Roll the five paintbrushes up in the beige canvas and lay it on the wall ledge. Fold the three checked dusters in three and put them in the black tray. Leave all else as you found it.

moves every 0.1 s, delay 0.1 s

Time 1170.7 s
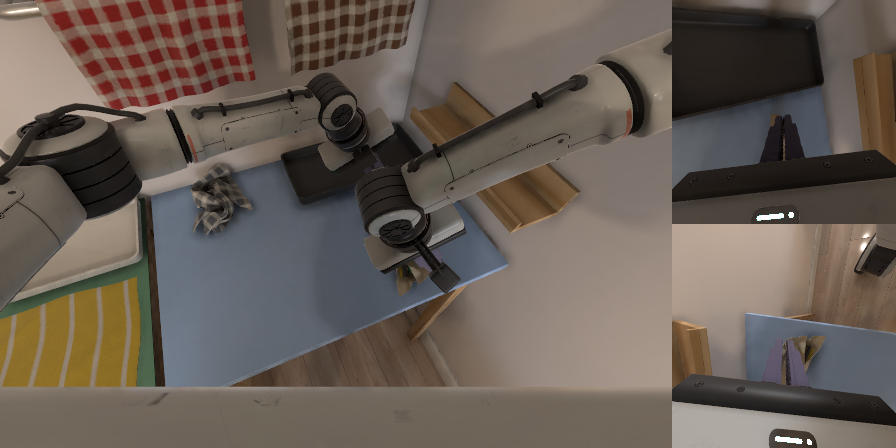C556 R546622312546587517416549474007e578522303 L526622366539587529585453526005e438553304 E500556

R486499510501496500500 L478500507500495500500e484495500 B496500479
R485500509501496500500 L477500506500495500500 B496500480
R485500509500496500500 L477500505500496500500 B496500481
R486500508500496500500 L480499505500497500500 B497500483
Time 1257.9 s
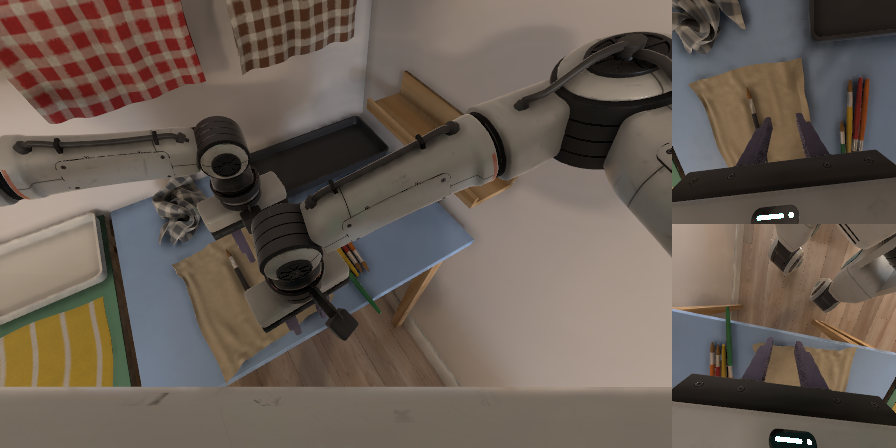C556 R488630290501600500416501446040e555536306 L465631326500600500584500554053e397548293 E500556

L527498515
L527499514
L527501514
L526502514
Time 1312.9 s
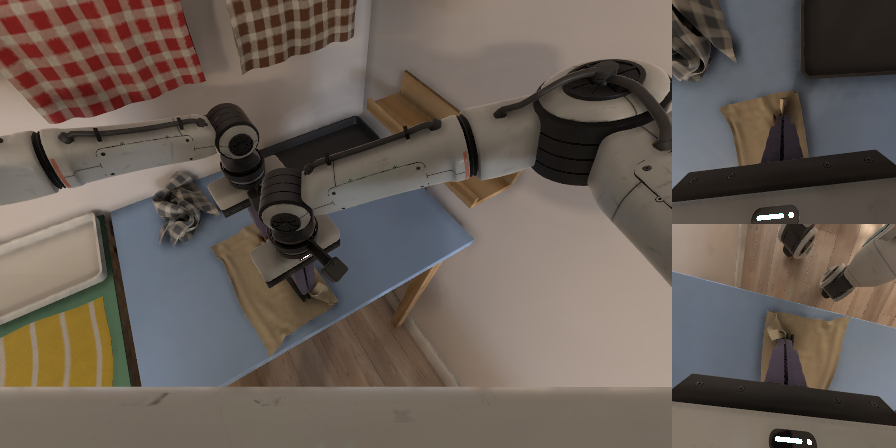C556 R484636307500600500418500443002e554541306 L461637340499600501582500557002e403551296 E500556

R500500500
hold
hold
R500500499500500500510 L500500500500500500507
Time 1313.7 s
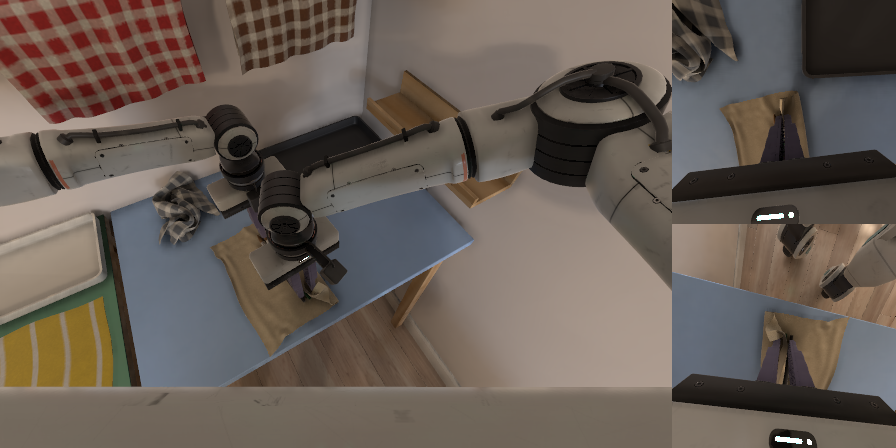C556 R484637307500600500418500443016e554541306 L461637340499600501582500557014e403551296 E500556

hold
L500500500
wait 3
R499500500 L499500500
R498500499 L499500499
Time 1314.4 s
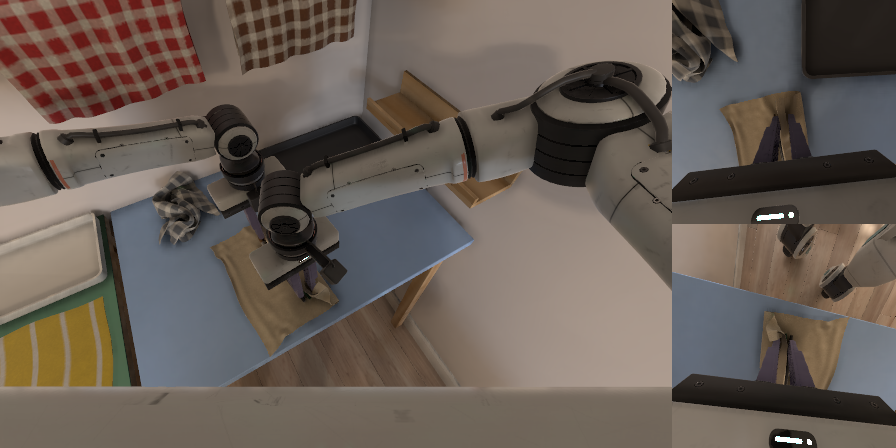C556 R484637307500600500418500443016e554541306 L461637340499600501582500557016e403551296 E500556

R497501498 L498501498
R497501498 L496501498
R496501497 L495501497500501500500
R495501496 L495501496
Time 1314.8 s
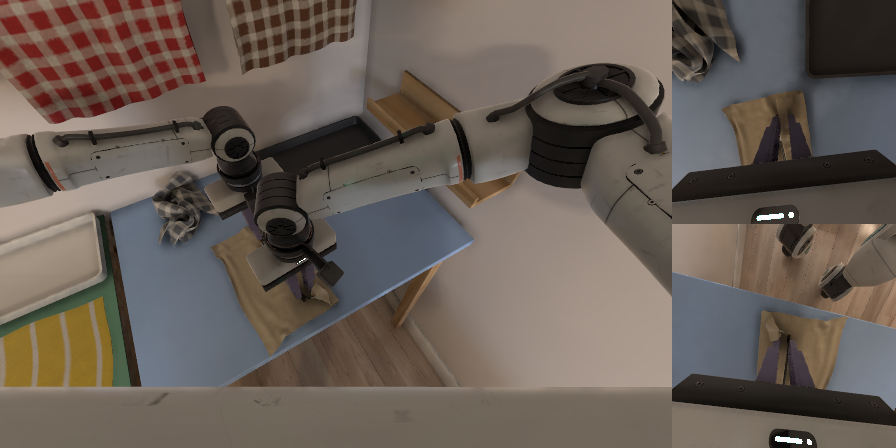C556 R483637306500600500418500443016e553542306 L460637339499600501582500557016e402551295 E500556

R494501496e493499499 L495501496
R495501497e493496500 L495501496
R495501497e493499500 L495501496e493496497
R494500496 L494501496500500499500e493496497
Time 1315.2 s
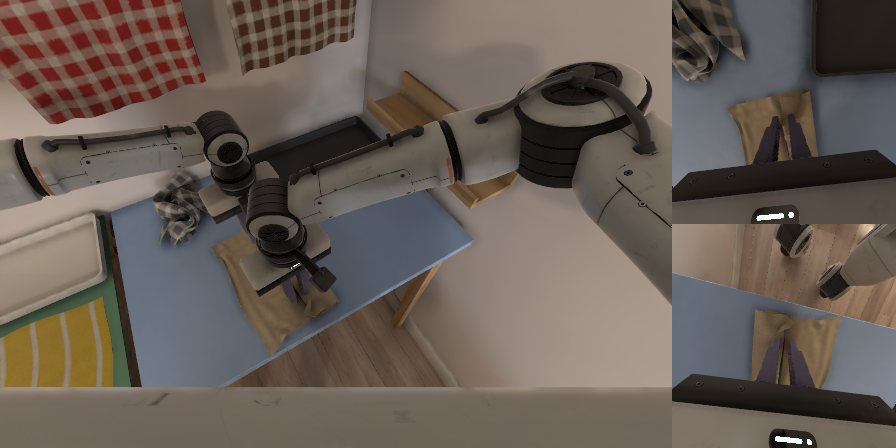C555 R481638305500600500418500443016e550541305 L457638337499600501583500556016e400551294 E500556

R493499496 L494500496
R493501495 L493501494
R493501495 L493500495
R493501495 L493501496
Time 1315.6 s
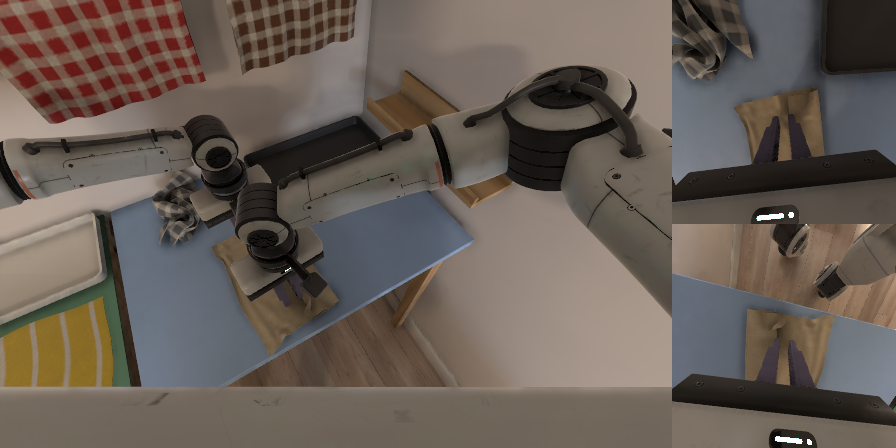C556 R478638303500600500418500443016e548542305 L455638335500600502583499556016e397550292 E500556

R493501495 L493501495
R493501495 L494501495
R494501496 L494501496
R495501497 L494501496
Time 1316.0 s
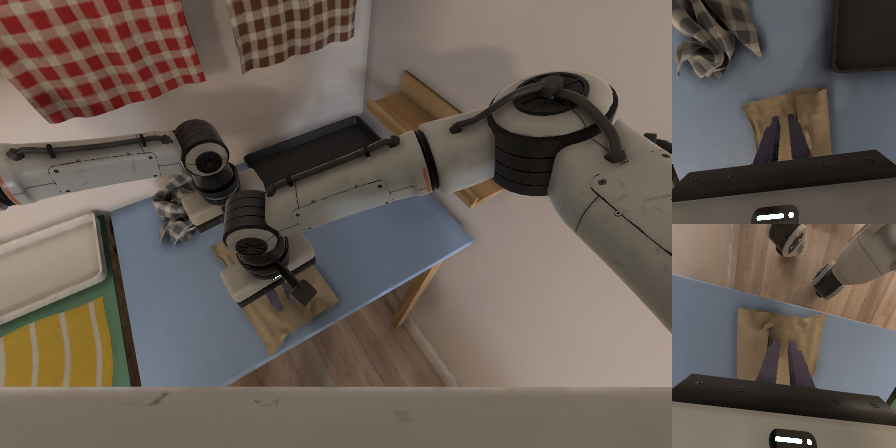C556 R474638300500600500418500443016e545543304 L452638333500600502583499556016e394550290 E500556

R496501498 L496501497
R498500498 L498501499
hold
hold
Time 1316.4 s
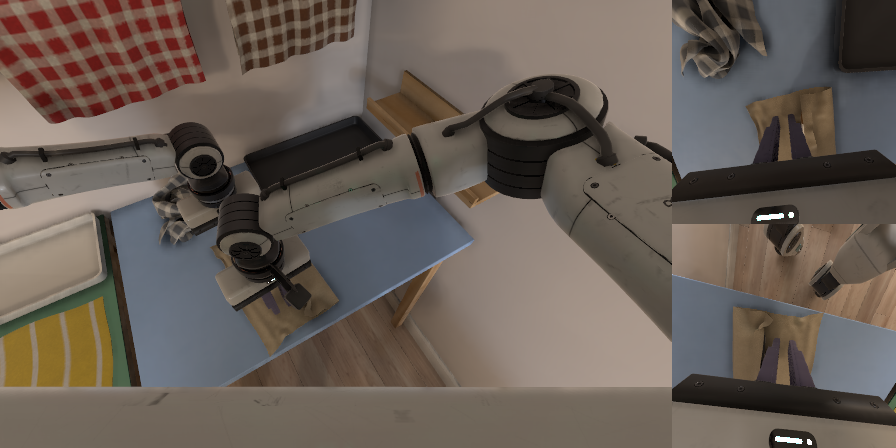C556 R473638299500600500418500443016e543543304 L450639332500600502583499556016e392550289 E500556

hold
R499500499 L499500499
R498499498500500500504 L499499498500500500504
R497498496 L498498497
R496498495500500500509 L497497496500500500509
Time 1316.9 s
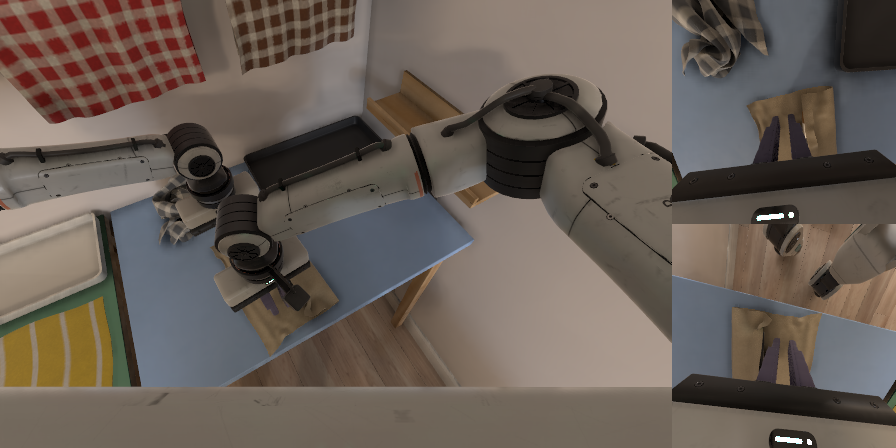C556 R473638299500600500418500443017e543543304 L450638332500600502583499556016e392550288 E500556

R494497494 L496496494
R493497493500500500505 L495496494500500500505
R493497493 L494497494
R493497493 L495497493
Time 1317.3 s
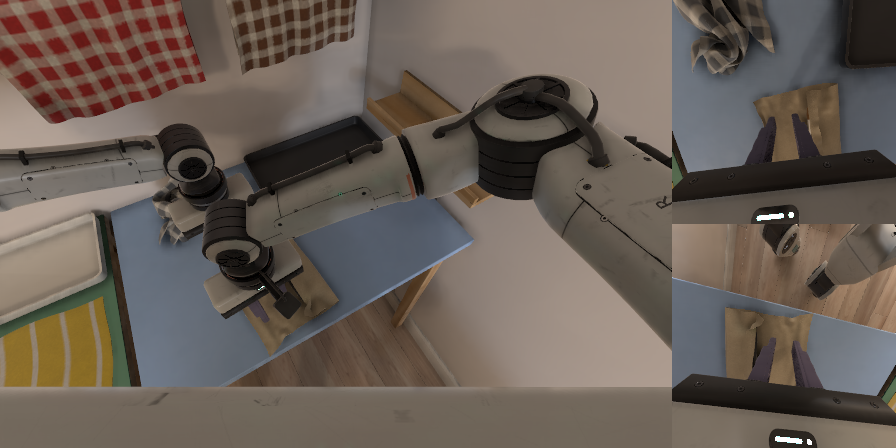C556 R470637296500600500418500443030e540543303 L448637329500600502583499556030e389549287 E500556

R493498492 L494498492500501501500
R492499492 L493499492
R492500492 L493500493500501500500
R493500493500500500503 L494501493499501500503
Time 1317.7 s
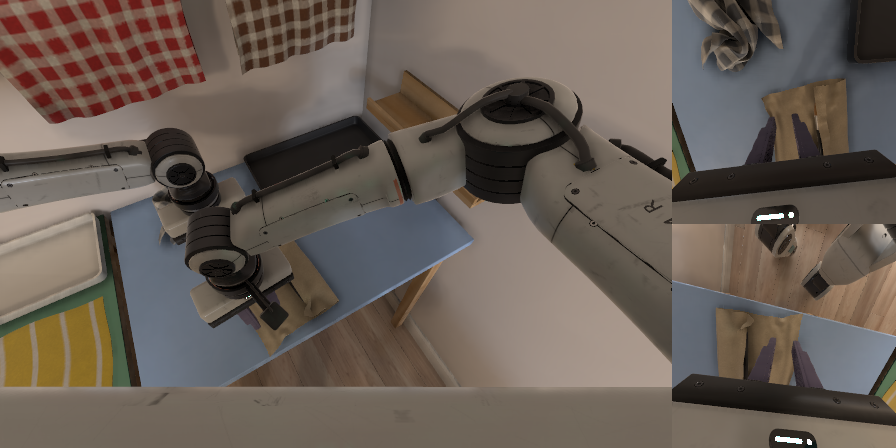C556 R467636292500600500418500443030e537543302 L445636326499600502583500556030e386548284 E500556

R495501495 L496501495499501500500
R497501497 L497500497500501500500
R499500499
hold
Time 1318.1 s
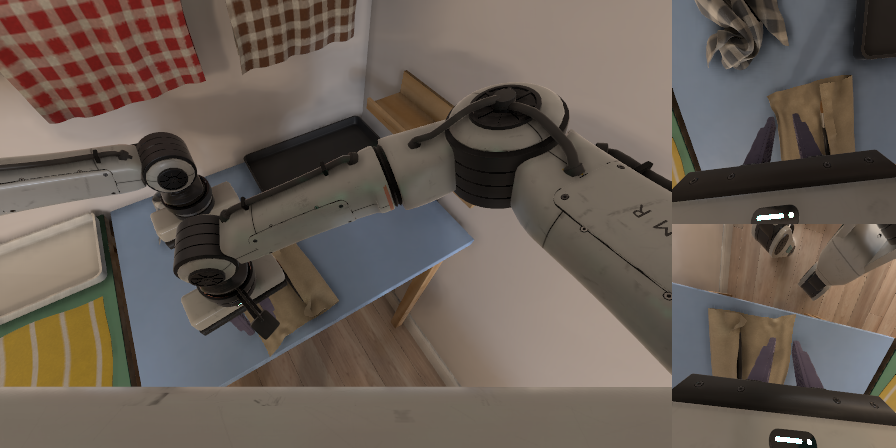C556 R465636291500600500418500443033e535543301 L443636324499600502584500554033e384548282 E500556

hold
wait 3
R500501500 L500501500
R500502500 L500502500
R500503500 L500504500
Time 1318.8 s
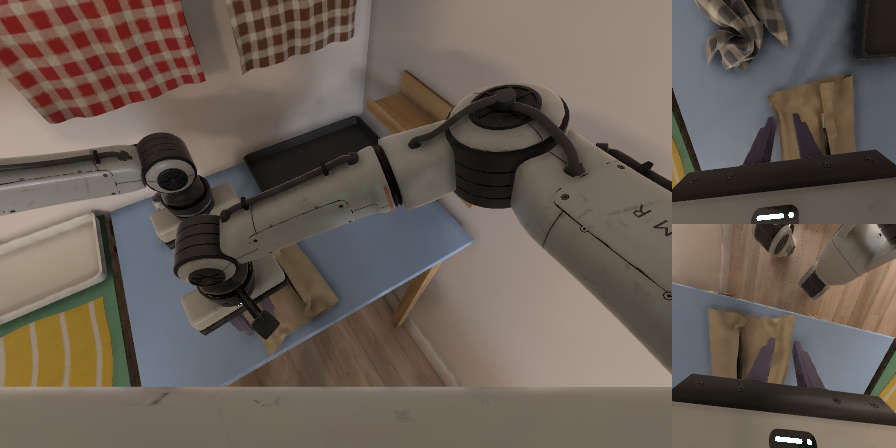C556 R465636291500600500418500443033e535544302 L443636324499600502584500554033e384548282 E500556

R500504500 L500505500
R501506500 L500506500
R501506500 L500506500
R501506501 L500506501
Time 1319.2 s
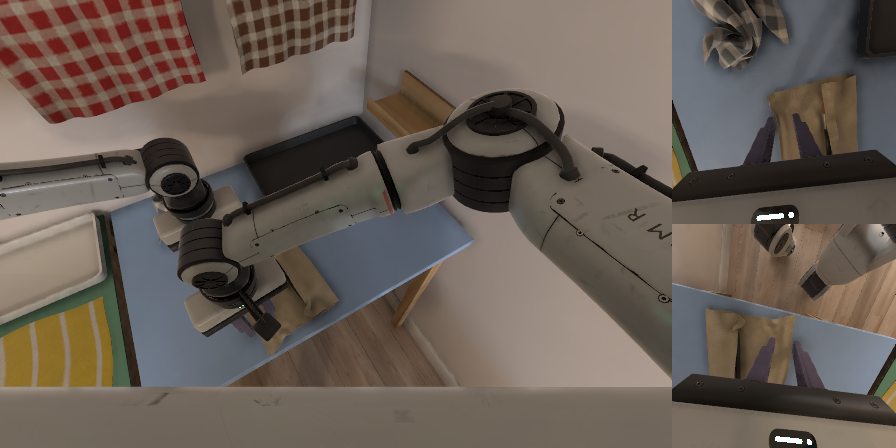C556 R465639290500600500418500443033e535545301 L443639324499600502584500554033e385549282 E500556

R501505500 L500505501
R500503500 L500503500
R500502500 L500502500
hold
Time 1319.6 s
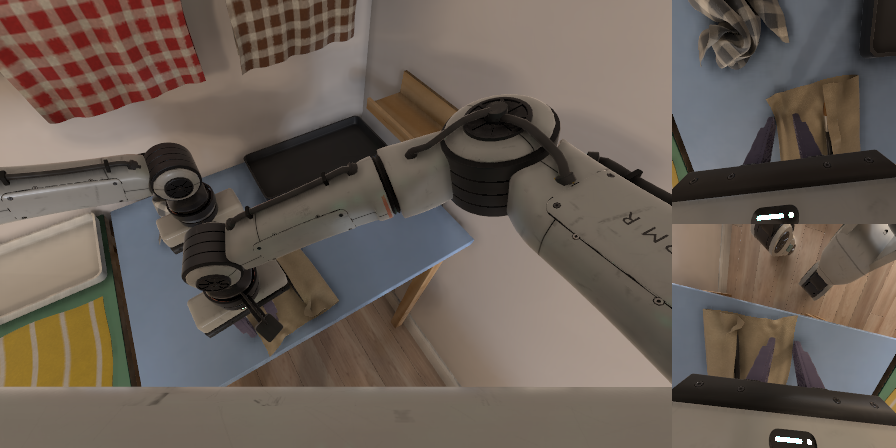C556 R465640291500600500418500443033e535546301 L443640324499600502584500554033e385550283 E500556

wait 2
R500500500
L500501500
R500501500 L500503500
L500504500
R500501500 L500503500500500500497
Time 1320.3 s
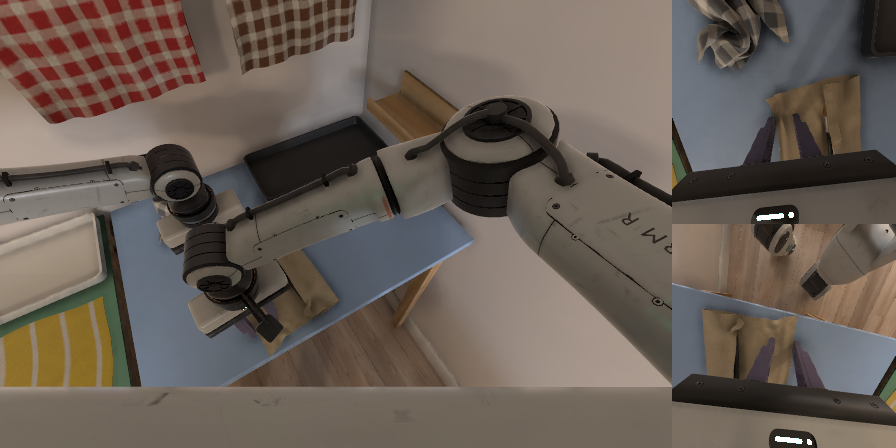C556 R465641291500600500418500443033e535546301 L443641324499600502584500554033e385550283 E500556

R500501500500500500497 L500504500500500500496
R500501500500500500494 L500504500500500501504
hold
L499503499499500501500
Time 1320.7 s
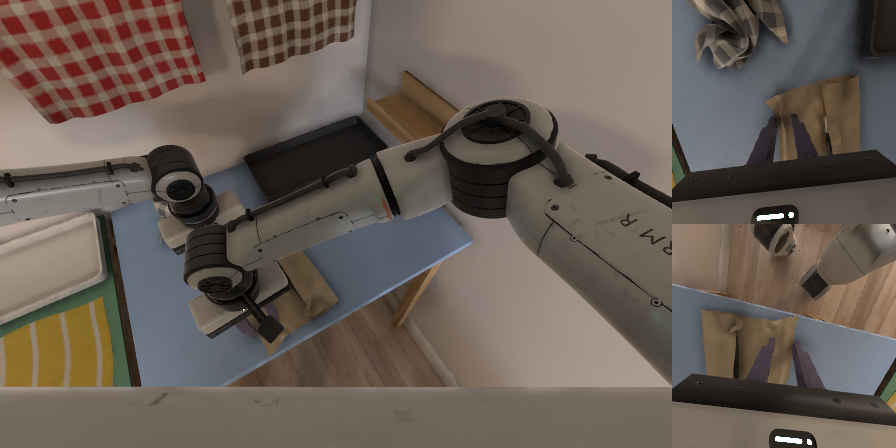C555 R465641291500600500418500443033e535546301 L444641325499600502584500554027e385550283 E500556

R499501501
L499504499
R500501500
R500501500500500500495 L499503499500500500495
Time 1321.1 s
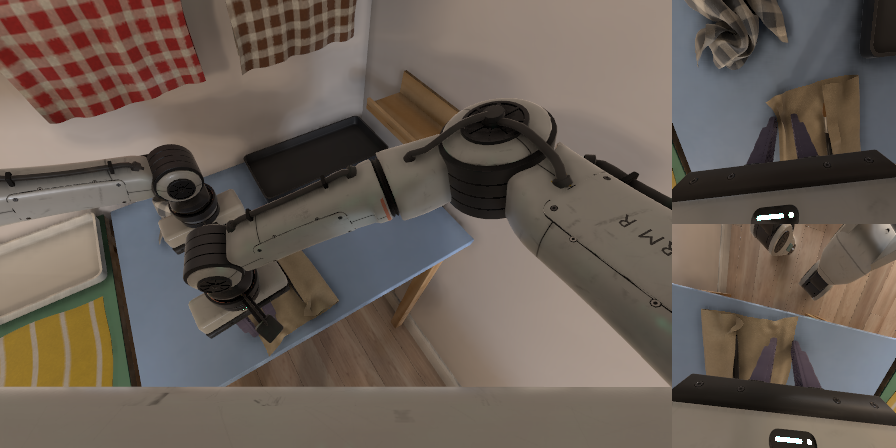C555 R465641291500600500418500443027e534547301 L444641325499600502584500554027e385550283 E500556

hold
hold
L499504499499500501500
R500502500
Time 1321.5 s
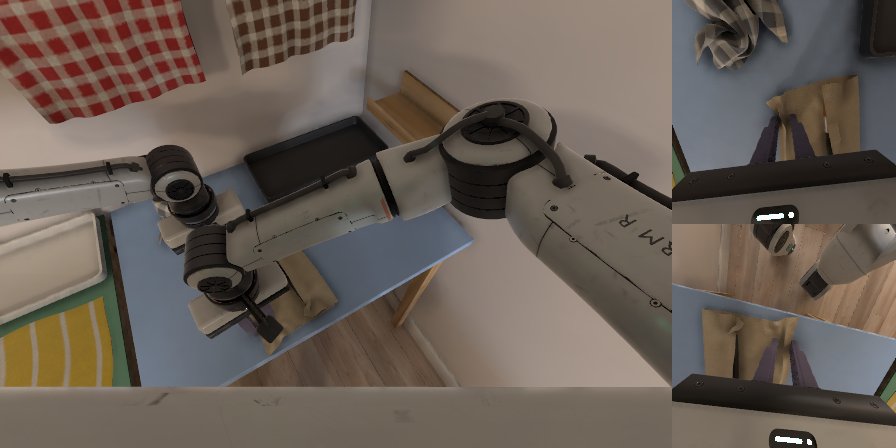C555 R465641291500600500418500443022e534547301 L444641325500600502584499554022e385550283 E500556

hold
R500501500500500499495 L499503499500500501495
hold
L498504498
